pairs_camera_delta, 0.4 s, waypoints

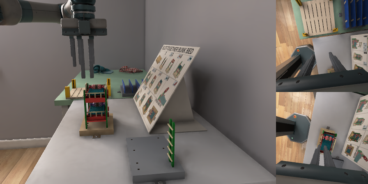R -160 -56 678, 1 97 23, 98 -6 21, 14. L -241 -124 942, 0 97 23, 99 -3 12, 60. Base. Camera 1085, 0 -97 -23

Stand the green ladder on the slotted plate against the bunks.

R: position x=+71 y=+22 z=-79 rotation rx=-2.2 ry=-26.3 rz=-7.2 grip=+37 | L: position x=+0 y=+0 z=+0 rotation rx=+0.1 ry=+0.0 rz=-0.1 | base forward=+0 left=+0 turn_left=+0.0
